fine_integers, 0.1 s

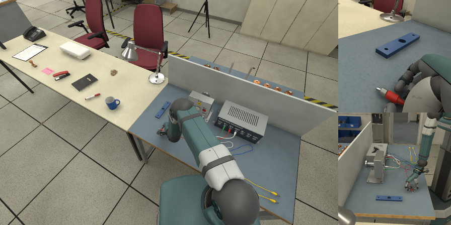R 583 220 1, 12 49 -87, 97 -25 0, 13, tips 17 27 106, 17 67 108, 7 44 74. Base. Camera 14 172 1010, 59 -1 -81, -1 -100 0
58307,22001,117,-21797,-16937,-5859,1290,1739,2737,10609,1727,6660,10774,663,4394,7406,0,0,0

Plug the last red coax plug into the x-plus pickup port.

58414,22107,-594,-21799,-16958,-5874,1281,1740,2748,10608,1676,6712,10822,663,4399,7422,21,0,1
